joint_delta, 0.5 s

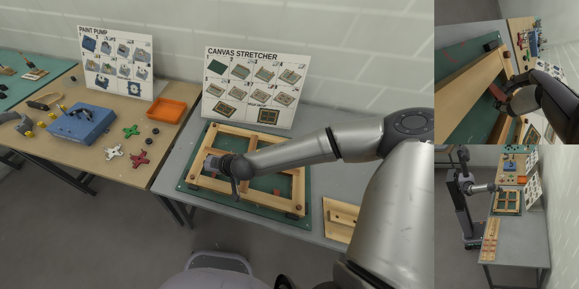R joints 115 26 45 125 -151 -29 53, 422 49 33, 41 -7 -91, 18 98 0, 16, tips 13 24 104, 20 52 105, 5 54 106, -8 36 47. Torso joints 775. Base. Head 7 53. Camera 124 7 581, 59 7 -80, 12 -99 0

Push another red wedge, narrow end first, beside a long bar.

R558449434437642674480485t501510497i499494499m500496498r500500500 B500500500
